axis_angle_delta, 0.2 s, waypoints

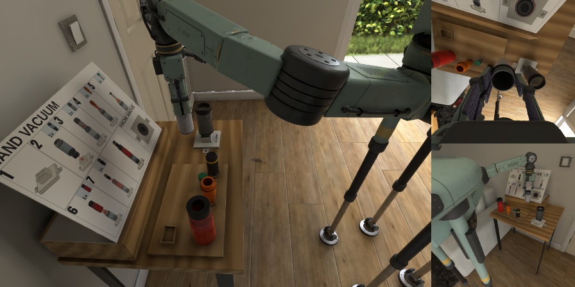R 750 -233 265, 0 0 -100, -3 -100 0, 45. Base. Camera 742 353 618, -10 -74 -67, -98 20 -8

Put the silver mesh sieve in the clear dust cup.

position: -2.5 -4.3 1.9; rotation: -0.96 0.25 0.12 0.1; gripper: 4.1
base: 0.0 0.0 0.0
